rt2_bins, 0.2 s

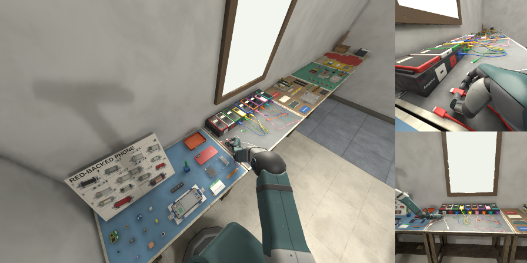R 541 557 -2, -1 75 -66, 100 3 2, 5, tips 21 31 108, 19 56 108, 7 45 64. Base. Head 52 50. Camera -14 233 825, 40 51 -77, 79 -62 0

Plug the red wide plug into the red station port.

0 129 127 134 120 129 132 255 128 128 128 128 128 128 128 128 128 128 128 128 128 128
